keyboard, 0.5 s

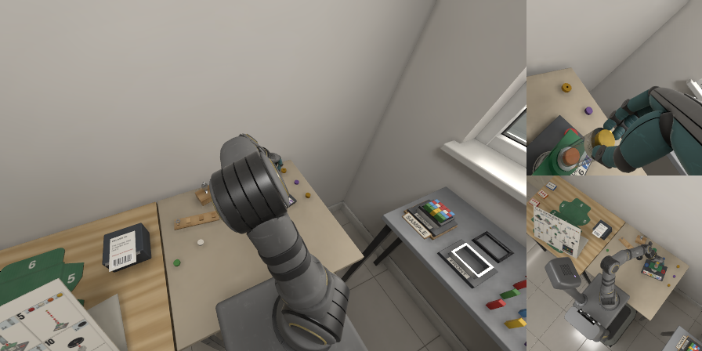R 27 566 530, 1 100 4, 79 -3 62, 20, tips 14 23 104, 18 56 105, 4 54 105. Base. Camera 749, 0 74 67, 100 0 0

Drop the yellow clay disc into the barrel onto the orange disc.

> z12 thumb -1 -5 0 index 0 4 0 middle 0 6 1
